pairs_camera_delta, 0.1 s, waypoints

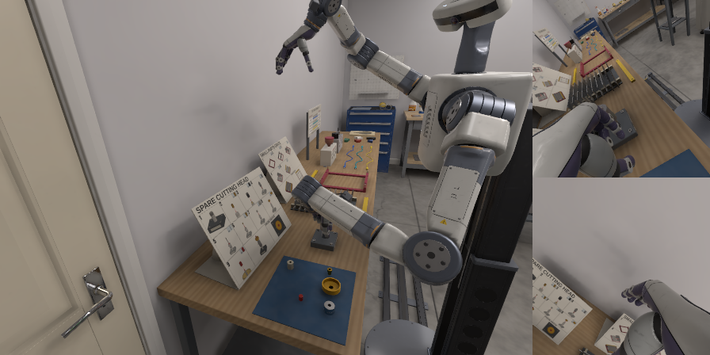R 100 -381 899, 5 93 37, -93 -9 37, 96, tips 15 -12 123, 21 106 124, 4 106 125, -13 107 122, -28 104 102. L 211 180 858, 20 92 33, -41 38 -83, 15, tips 15 -26 124, 15 -68 126, 6 -42 73, -10 -41 66, -22 -39 59. Camera 630, -5 -93 -37

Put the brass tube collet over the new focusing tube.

R: position x=+0 y=+1 z=-1 rotation rx=+0.1 ry=+0.0 rz=+0.0 | L: position x=-3 y=+62 z=-26 rotation rx=-0.8 ry=+3.2 rz=+0.9 grip=-1 thumb thumb_x=+0 thumb_y=+0 thumb_z=+0 index index_x=+0 index_y=+0 index_z=+0 middle middle_x=+0 middle_y=-1 middle_z=+1 ring ring_x=+0 ring_y=+0 ring_z=-1 little little_x=+0 little_y=+0 little_z=+0
